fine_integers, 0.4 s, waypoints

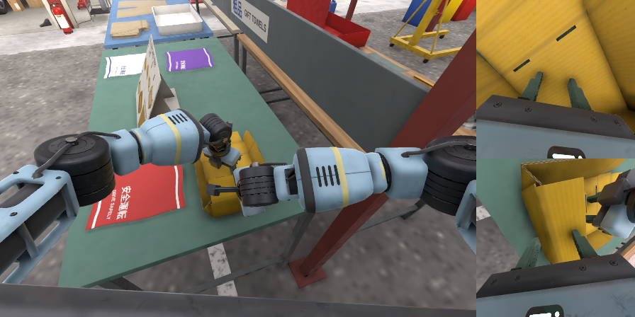R 471 9 877, 47 16 -87, 82 27 50, 63. L 609 69 816, 17 -9 -98, -47 -88 0, 50. Base. Camera 140 4 1396, 67 3 -74, 5 -100 0
47131,944,87692,16227,22511,6022,6285,60855,6871,81628,29935,-7466,2859,5006,0,0,0

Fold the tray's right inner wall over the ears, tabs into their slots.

47262,986,86672,16364,22861,5580,6236,60845,6976,80331,29999,-7490,2844,5010,13,12,2
